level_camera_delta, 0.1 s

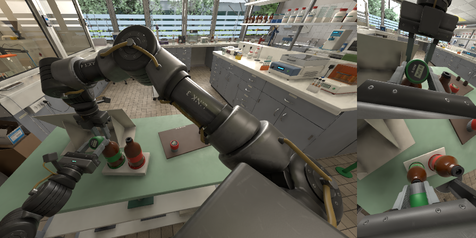R -332 381 363, -1 100 0, 99 1 -13, 38. L -337 384 330, 14 0 99, 99 0 -14, 51. Head -39 38. Camera 616, 0 62 78, 100 0 0

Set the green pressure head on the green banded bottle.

R500497500500500500499 L500500500500500500487
